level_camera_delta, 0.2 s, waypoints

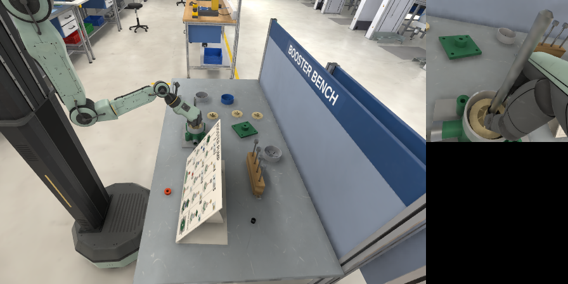R -65 707 906, 15 95 27, 89 -2 -45, 5, tips 20 38 148, 21 70 150, 8 54 76, -13 52 67. Base. Camera 808, 3 68 73, 100 -4 0

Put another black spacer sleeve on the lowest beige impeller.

R500501500500499500495t500504499i500496499m500500500r500499500
